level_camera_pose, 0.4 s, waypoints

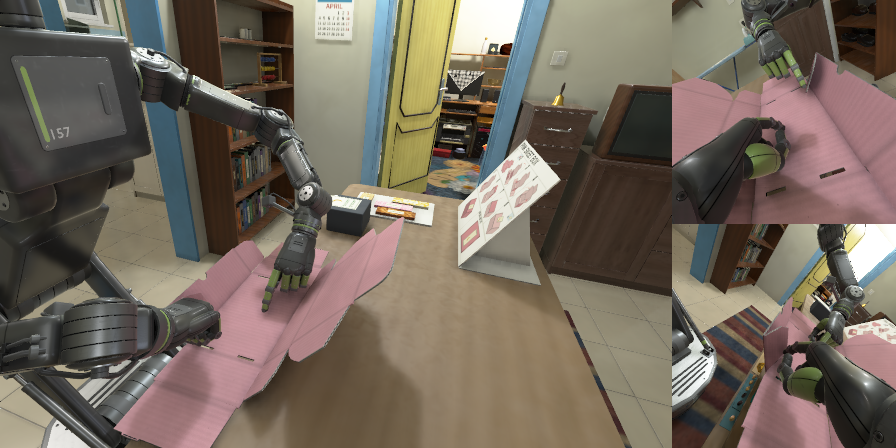R -218 451 402, 5 98 18, 26 -19 95, 0, tips 33 78 94, 28 110 121, 5 40 64, -10 38 59, -22 38 55. L -98 470 578, -18 98 -10, 14 12 98, 0, tips 33 -78 94, 29 -110 121, 5 -40 64, -9 -38 59, -22 -38 55. Base. Camera 1240, 2 45 89, 100 -5 0
R445613351505598518526481595000t500500500i500500500m500500500r500500500l500500500 L475617394482598490514512598000t500500500i500500500m500500500r500500500l500500500 B500500500

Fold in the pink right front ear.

R450611347506598519530480593000i501501500r500499500l500500499 L474621396483599497516506599000i497527505
